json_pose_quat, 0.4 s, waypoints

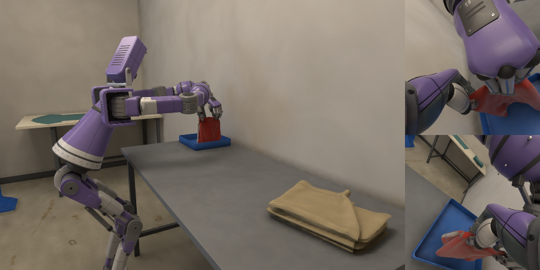R 607 20 992, 20 -4 -98, 17 99 0, 0, tips 15 35 125, 21 50 126, 2 49 126, -13 49 123. L 709 19 992, 20 3 -98, -16 99 0, 0, tips 17 -41 123, 22 -56 125, 4 -54 125, -13 -49 122. Base. Camera -173 -1498 1273, 45 87 -22, 89 -46 -1
{"right": {"position": [0.607, 0.020, 0.992], "rotation": [0.101, 0.084, 0.991, -0.011], "gripper": 0.000, "thumb": [0.015, 0.035, 0.125], "index": [0.021, 0.050, 0.126], "middle": [0.002, 0.049, 0.126], "ring": [-0.013, 0.049, 0.123]}, "left": {"position": [0.709, 0.019, 0.992], "rotation": [0.102, -0.082, 0.991, 0.007], "gripper": 0.000, "thumb": [0.017, -0.041, 0.123], "index": [0.022, -0.056, 0.125], "middle": [0.004, -0.054, 0.125], "ring": [-0.013, -0.049, 0.122]}, "base": [0.000, 0.000, 0.000]}

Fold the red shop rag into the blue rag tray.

{"right": {"position": [0.607, 0.009, 0.972], "rotation": [0.102, 0.086, 0.991, -0.011], "thumb": [0.019, 0.067, 0.112], "index": [0.019, 0.031, 0.117], "middle": [0.005, 0.039, 0.121], "ring": [-0.012, 0.047, 0.122]}, "left": {"position": [0.711, 0.009, 0.972], "rotation": [0.104, -0.083, 0.991, 0.007], "thumb": [0.018, -0.065, 0.112], "index": [0.020, -0.040, 0.119], "middle": [0.004, -0.047, 0.122], "ring": [-0.013, -0.051, 0.122]}, "base": [0.000, -0.001, 0.000]}
